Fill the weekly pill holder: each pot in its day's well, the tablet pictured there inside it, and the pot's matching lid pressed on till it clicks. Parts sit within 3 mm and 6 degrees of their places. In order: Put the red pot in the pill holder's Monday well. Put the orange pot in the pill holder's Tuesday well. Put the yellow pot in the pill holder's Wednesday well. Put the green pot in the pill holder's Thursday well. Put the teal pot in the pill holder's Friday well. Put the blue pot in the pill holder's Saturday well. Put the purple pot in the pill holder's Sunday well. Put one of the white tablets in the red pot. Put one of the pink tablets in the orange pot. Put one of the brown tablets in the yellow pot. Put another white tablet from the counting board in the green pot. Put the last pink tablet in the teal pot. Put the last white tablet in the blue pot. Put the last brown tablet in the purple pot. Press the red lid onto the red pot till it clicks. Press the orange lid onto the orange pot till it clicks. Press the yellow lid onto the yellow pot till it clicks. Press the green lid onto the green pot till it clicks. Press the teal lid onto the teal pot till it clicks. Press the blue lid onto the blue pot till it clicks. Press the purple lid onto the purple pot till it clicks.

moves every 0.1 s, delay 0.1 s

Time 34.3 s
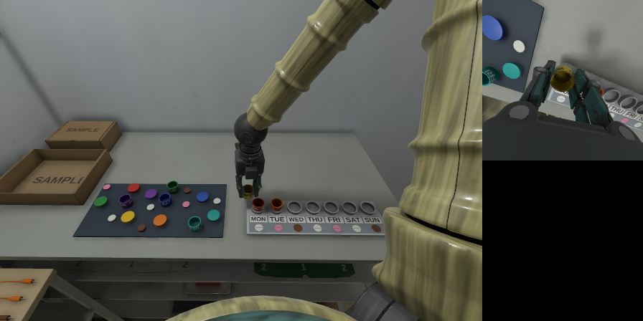C542 R507637366499600500599501511036e564478339 E476542

R552500492e543499485
R552500493e541499482
R550501494e536499481
R545503493e530500483
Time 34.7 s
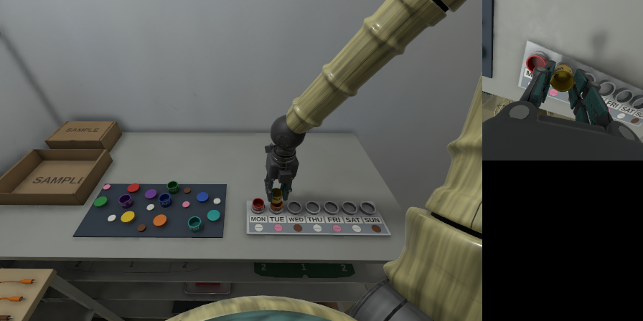C542 R529637363499600499599501511036e583477332 E476542

R534508495e517501492
R524513498e503503502
R512514500e493502508
R503511500e490502509
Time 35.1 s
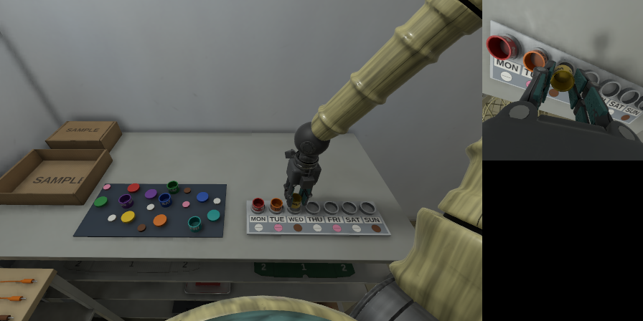C542 R543641361499600499599501511036e593478328 E476542

R500505500
hold
hold
hold
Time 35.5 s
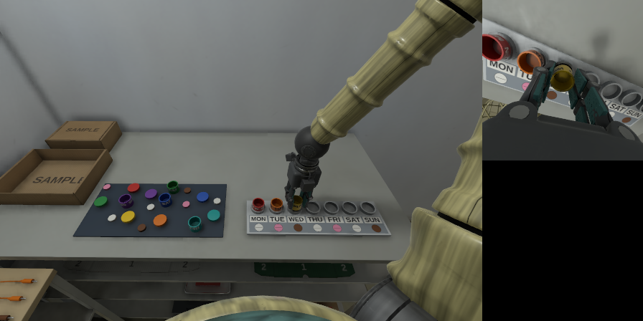C542 R544643361500600500599500511036e590479331 E476542

hold
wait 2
R500501500
R500504500
R499505500
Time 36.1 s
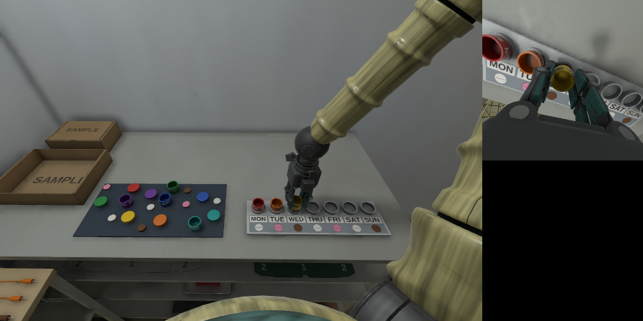C542 R544644361500600500599500511036e590479331 E476542

R499505500
R500505500
R500505500
R500504500
